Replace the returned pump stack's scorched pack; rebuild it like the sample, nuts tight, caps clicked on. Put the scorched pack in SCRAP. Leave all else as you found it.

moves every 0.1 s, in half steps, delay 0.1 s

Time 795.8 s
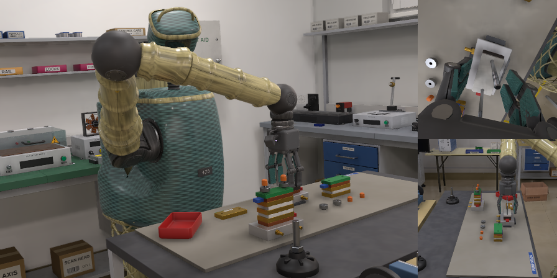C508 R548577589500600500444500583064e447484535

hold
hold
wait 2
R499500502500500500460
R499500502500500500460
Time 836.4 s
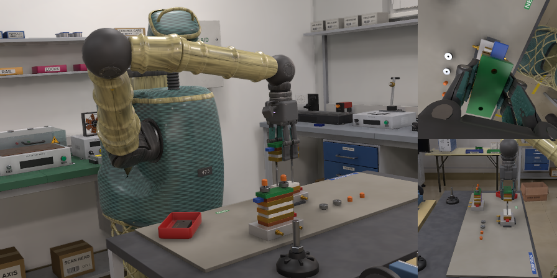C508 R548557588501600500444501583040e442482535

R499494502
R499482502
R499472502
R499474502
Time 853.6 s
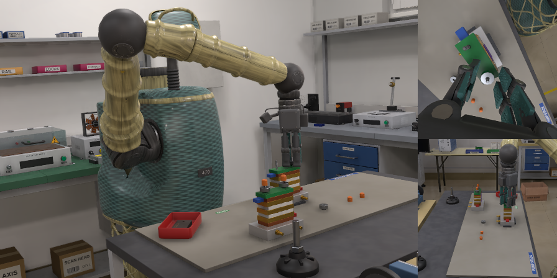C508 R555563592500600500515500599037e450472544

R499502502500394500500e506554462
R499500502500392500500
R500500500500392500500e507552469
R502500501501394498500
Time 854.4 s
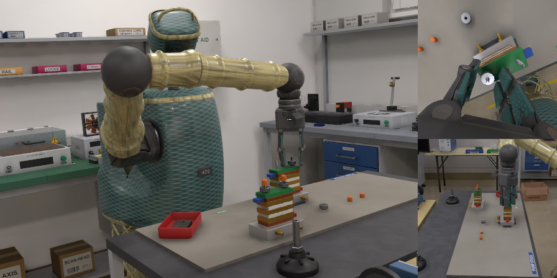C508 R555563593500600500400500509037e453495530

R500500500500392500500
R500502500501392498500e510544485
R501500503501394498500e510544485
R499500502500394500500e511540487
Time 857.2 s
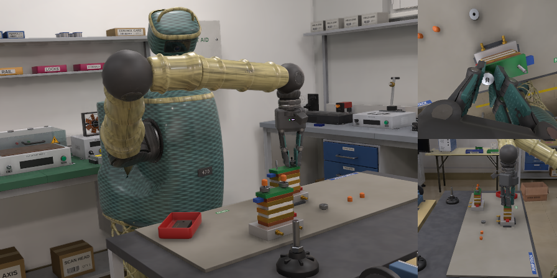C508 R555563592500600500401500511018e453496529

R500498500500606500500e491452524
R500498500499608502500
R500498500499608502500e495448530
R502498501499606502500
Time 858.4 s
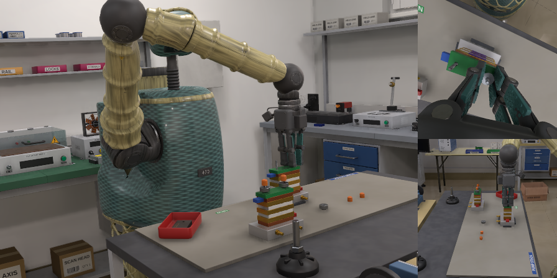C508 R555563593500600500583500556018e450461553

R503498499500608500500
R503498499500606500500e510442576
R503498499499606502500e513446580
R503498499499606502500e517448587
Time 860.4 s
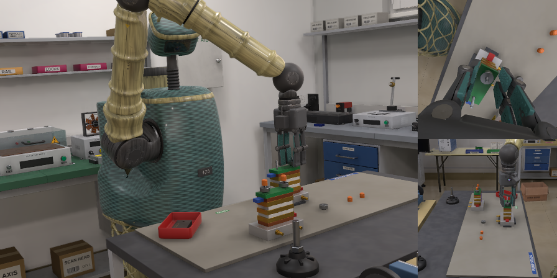C508 R555563593500600500576499435037e454439585

R500500500500394500500e484556411
R500500500500394500500
R500500500500394500500e493560421
R501500503500394500500
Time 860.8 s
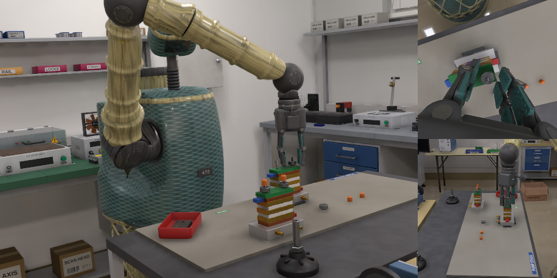C508 R555563592500600500599500510037e451451566

R499502502500394500500e497560433
R499502502500394500500e498562437
R500500500500394500500e500560442
R500500500500394500500e502558449
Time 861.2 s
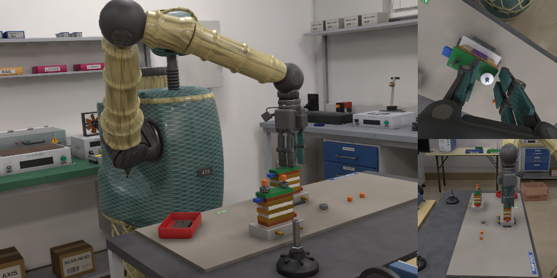C508 R555563593500600500561500579037e450464551

R499500502500394500500e504556455
R499500502500392500500e505556457
R500500500500392500500
R500502500500394500500e505554463
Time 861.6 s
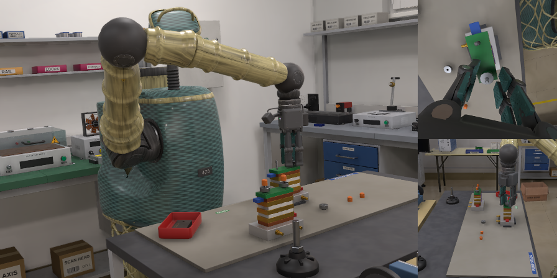C508 R555563592500600500484500599037e450476541

R501502503501394498500
R502502501501394498500e507552470
R500500500498394499500e508550473
R499500502498394499500
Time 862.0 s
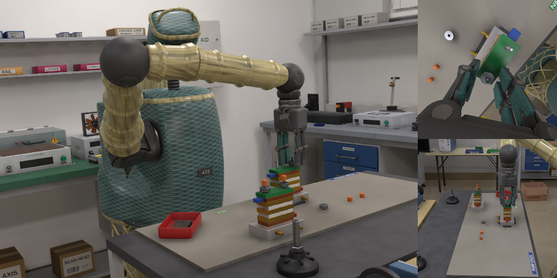C508 R555563592500600500418500557037e452488533

R499500502500392500500e508544477
R499500502500392500500e511550476
R500502500500394500500
R502500501500394500500e511544483
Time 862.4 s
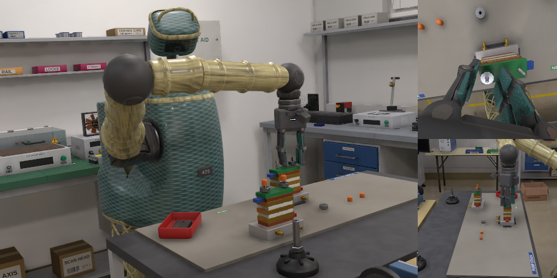C508 R555563592500600500402500479037e454498528

R502498501500394500500
R500502500500394500500e510544485
R499500502501392498500
R499500502501396498500e509540488
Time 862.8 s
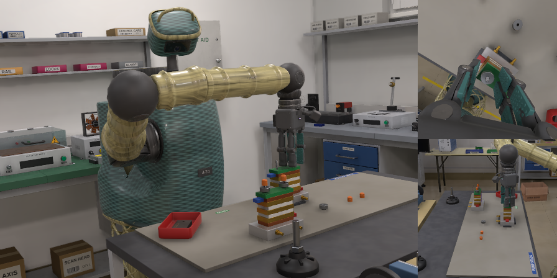C508 R555563593500600500448500414037e456507525

R500500500500416500500
R500502500500440500500e508524495
R502500501500468500500
hold
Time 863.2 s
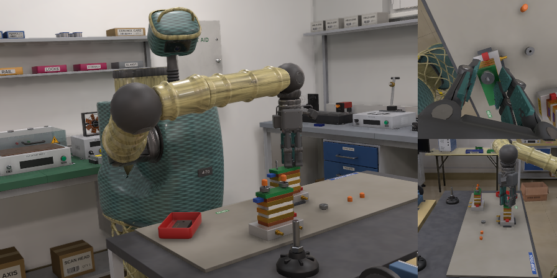C508 R555563592500600500499500400037e457514523

hold
hold
R499500502500500500463
hold
hold
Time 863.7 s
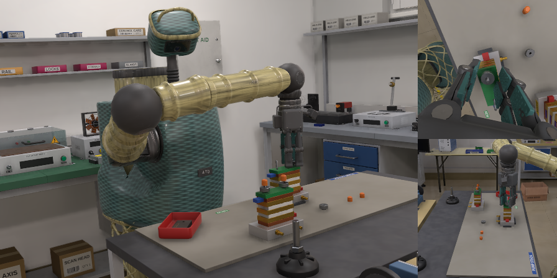C508 R555563593500600500504500400037e458515523

hold
hold
hold
R499498502500516500500
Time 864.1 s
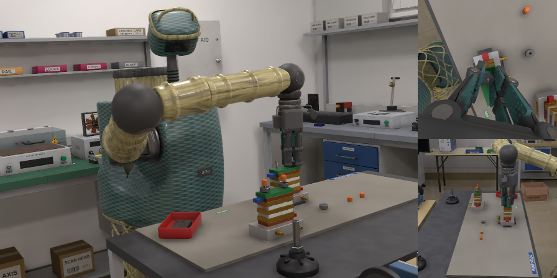C508 R555563592500600500504500400018e458514523

R500498500500544500500e498484506
R500498500500572500500
R500498500500592500500e492468510
R500498500499604502500
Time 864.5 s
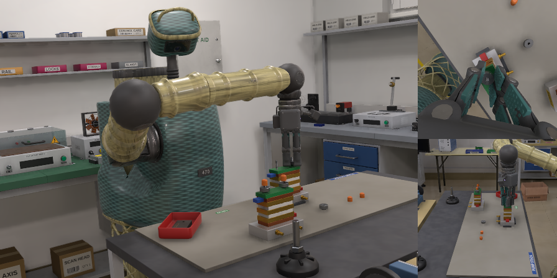C508 R555563592500600500473500404018e457511524

R500498500499606502500e491458514
R500498500499606502500e491462514
R500498500500608500500e490460515
R500498500500608500500
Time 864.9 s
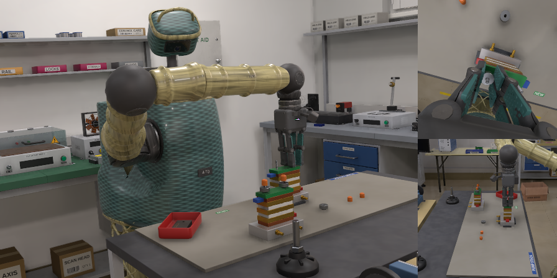C508 R555563592500600500412500452018e455503526

R500498500499606502500e492452521
R500498500499606502500e492456521
R500498500499608502500e494454523
R500498500499608502500
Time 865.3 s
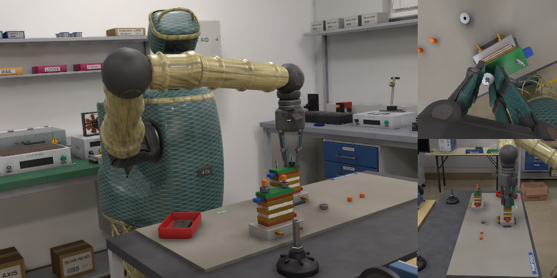C508 R555563592500600500405500531018e452493531

R500498500499606502500e494450528
R500498500499606502500
R500498500499606502500e494448532
R500498500499608502500
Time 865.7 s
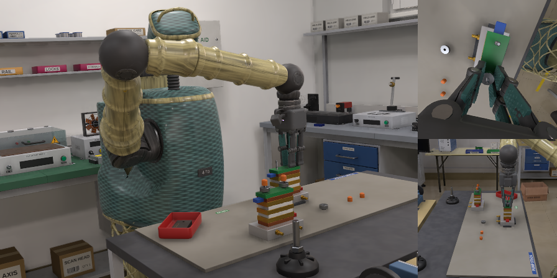C508 R555563593500600500457500590018e451482537

R500498500501608503500e496446539
R500498500500606500500e498450540
R500498500500606500500
R500498500499606502500e500444551
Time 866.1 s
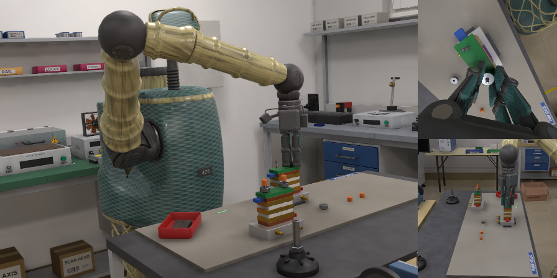C508 R555563593501600500536500593018e450470545

R500498500501608503500
R501498498500608500500e503442561
R501498498500606500500
R501498498500606500500e508442571
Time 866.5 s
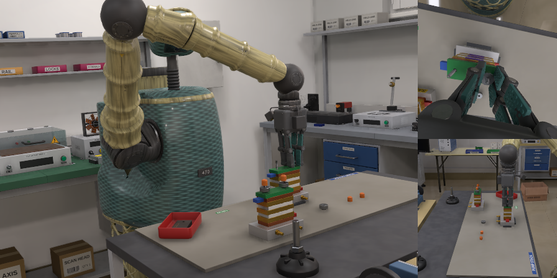C508 R555563593500600500593500537018e450458557

R501498498499606502500e509444578
R501498498499606502500e514444584
R501496498497606501500e518446590
R501496498497594501500
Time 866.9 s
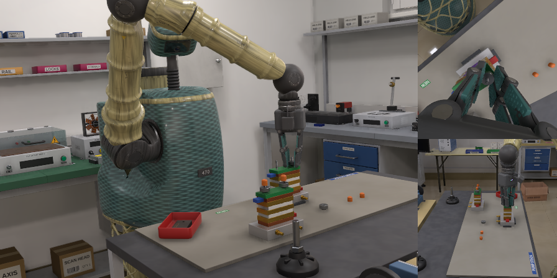C508 R555563593500600501591500459018e452446573

R501496498497574501500e517466570
R501496498497546501500
R501496498500520500500
hold
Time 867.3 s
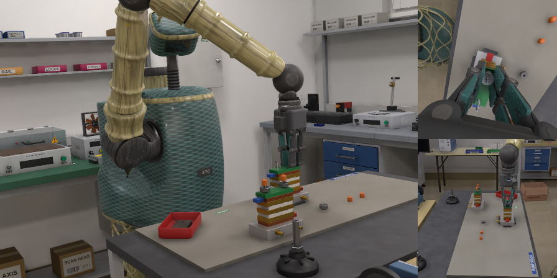C508 R555563593500600500555500416018e455439587

hold
R501496498499498502519
hold
R500498500500498500500
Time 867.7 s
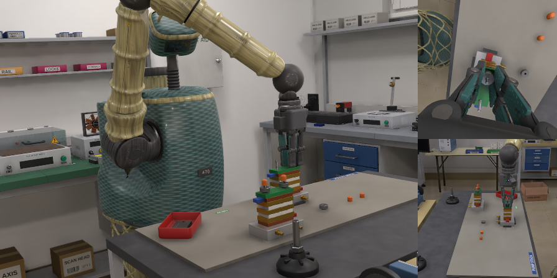C508 R555563593500600500552500415018e455438588

hold
R502500501500494500500
R502500501500470500500
R500500500500442500500e489524449
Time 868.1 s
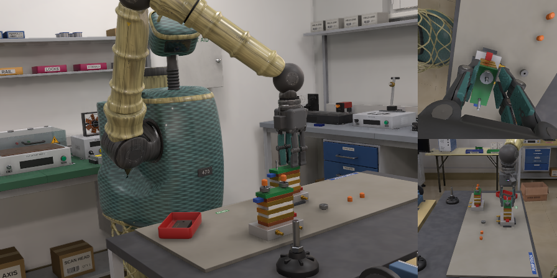C508 R555563592500600500554500416037e455438588

R498502499500416500500e485538426
R499502502500400500500e483550415
R501500503500396500500e485554413
R500500500500394500500
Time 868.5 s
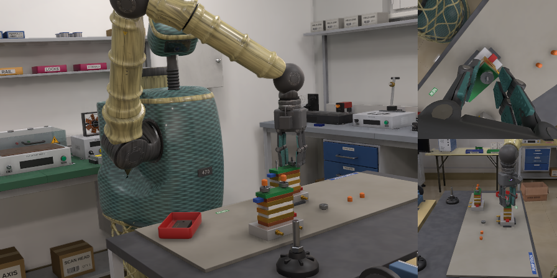C508 R555563593500600500592500461037e452446573

R500500500500394500500e492558424
R499500502500394500500
R500500500501394498500e495560434
R499500502501394498500e498562437
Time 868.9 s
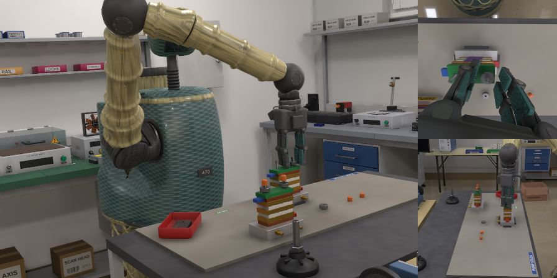C508 R555563592500600500592500539037e450458557

R500502500500394500500e501560445
R502502501500394500500e503556452
R502500501500394500500e504556455
R499500502500392500500
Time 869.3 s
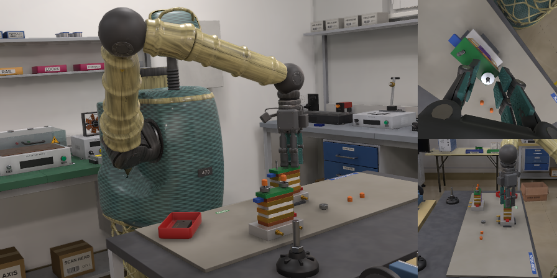C508 R555563592500600500535500594037e450471544

R499502502500392500500e506554462
R499500502501394498500
R500500500501394498500e506552468
R500500500498394499500e509552471
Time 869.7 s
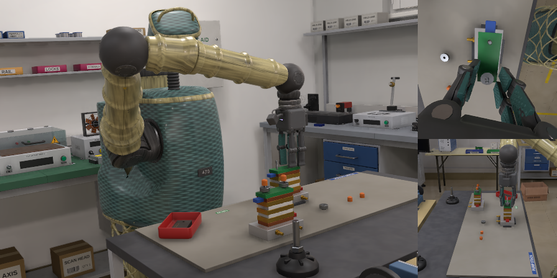C508 R555563593500600500455500589037e451483536

R502502501498394499500
R502500501500394500500e509548476
R499500502500394500500
R500502500500392500500e510548478
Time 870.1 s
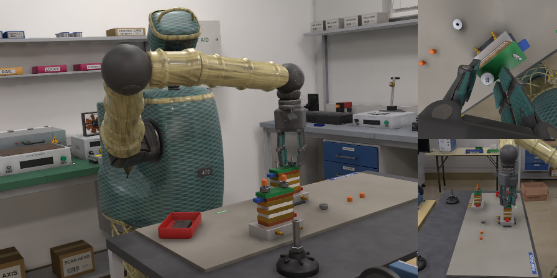C508 R555563593500600500404500529037e453494530

R499500502500392500500
R499500502500394500500e509544482
R500500500501394498500
R502502501500394500500e510544485
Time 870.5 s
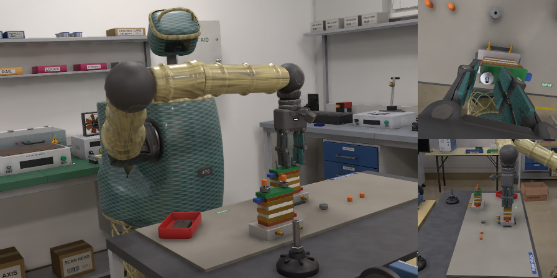C508 R555563593500600500413500450037e455503526

R502500501500394500500
R501500503500396500500e510538489
R499500502500416500500
R500502500500440500500e505524493
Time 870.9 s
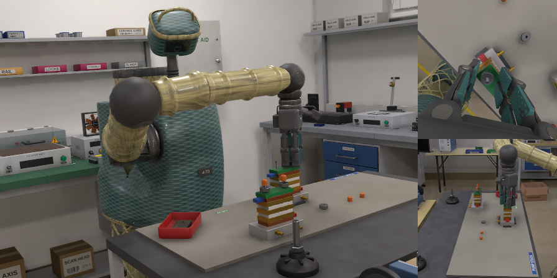C508 R555563593500600500475500403037e457512523

R500500500500468500500
R500500500500490500500
hold
hold
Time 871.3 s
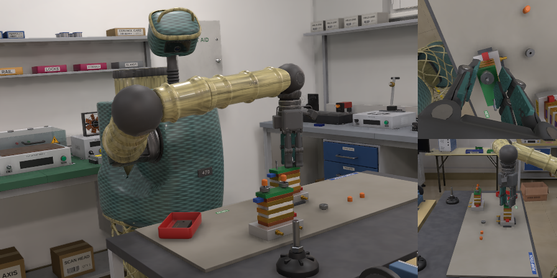C508 R555563592500600500504500400037e458515523

R499500502500500500463
hold
hold
hold
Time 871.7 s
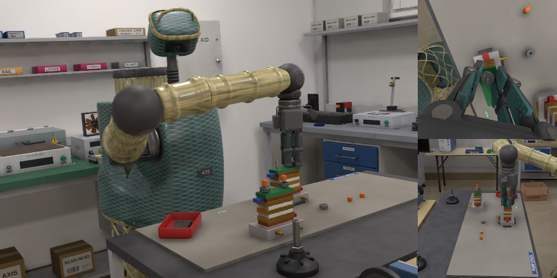C508 R555563593500600500504500400025e458515523

R499500502500506500500
R499500502500530500500
R500500500500558500500e496482505
R500500500500582500500
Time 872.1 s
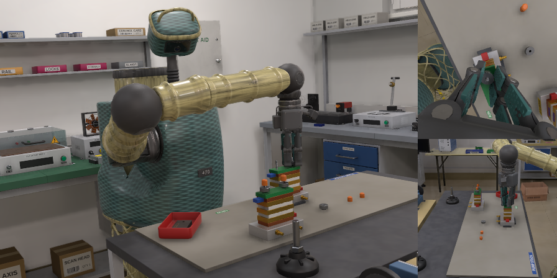C508 R555563592500600500494500400019e457514523

R500500500502600501500e492468510
R500500500501606503500
R500500500499606502500e493460514
R500500500499608502500
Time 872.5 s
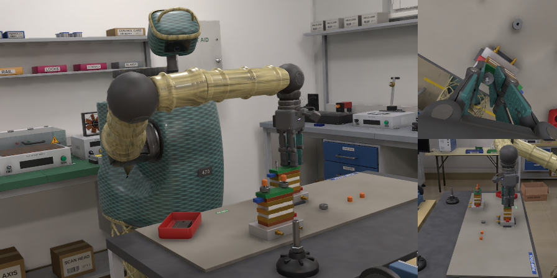C508 R555563593500600500431500428019e455507525

R500500500499608502500e492458516
R500498500499606502500
R500498500499606502500e493456519
R500498500499608502500
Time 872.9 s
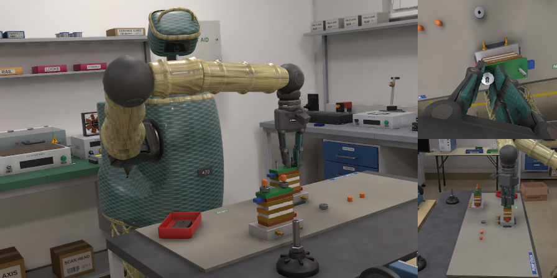C508 R555563593500600501400500501019e453497529

R500498500499608502500e494452523
R500498500499606502500
R500498500501606503500e495450530
R500498500501608503500e495452530
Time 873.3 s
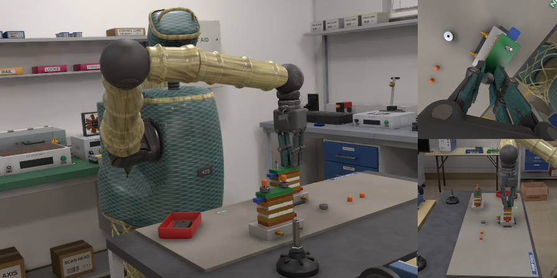C508 R555563593501600500432500573019e451487534

R500498500499608502500e496450533
R500498500499606502500
R500498500501606503500e498446540
R500498500501606503500e497448542
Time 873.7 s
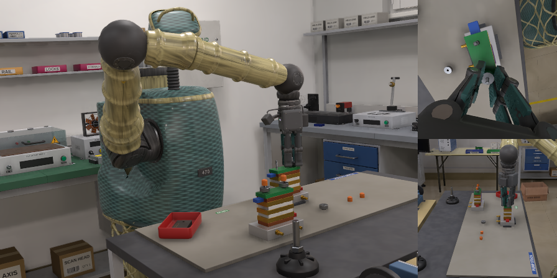C508 R555563593501600500507500600019e450476541

R500498500501606503500e500446547
R500498500499608502500e500442551
R500498500499608502500
R500498500499606502500e502440563
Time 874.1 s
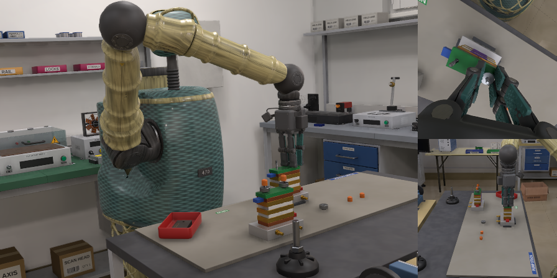C508 R555563593500600500577500564019e450464551

R500498500499606502500e504444565
R500498500499606502500e508442571
R500498500499606502500e511442579
R500498500500608500500e514444584
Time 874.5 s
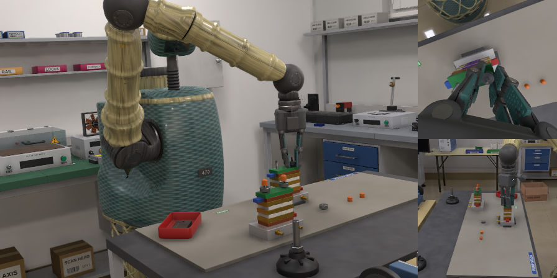C508 R555563593500600500599500488019e451451565

R503498499500604500500e516450585
R503498499500584500500
R503498499500560500500e510474553
R503498499500532500500
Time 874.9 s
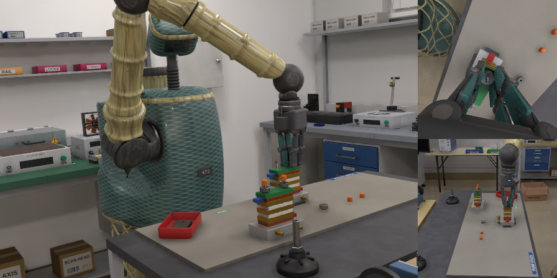C508 R555564593500600500565500424019e454441583

R503496499500510500500
hold
hold
R503496499500498500518
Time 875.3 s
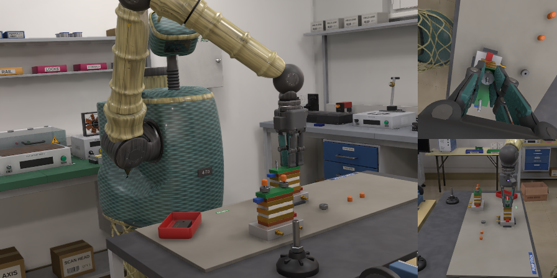C508 R555564593500600500553500415019e455439587

hold
hold
R499498502
R500500500500484500500
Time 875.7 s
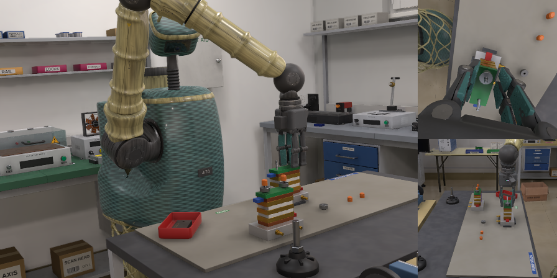C508 R555563593500600500553500415037e455439587

R500502500500456500500e491520456
R499500502500428500500
R498502499500408500500e483546419
R499500502500396500500
